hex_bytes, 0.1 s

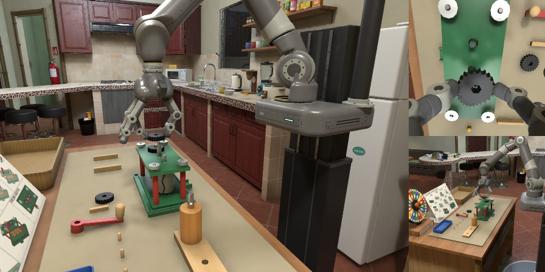R -148 197 763, 0 100 0, -92 0 -39, 44, tips 0 -36 175, 30 98 175, 0 32 177, -30 95 177. Base. Camera 412, 0 26 96, 100 0 0

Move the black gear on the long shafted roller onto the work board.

79C8E97F6800800800CE3800800800800800800800800800800800800800800800
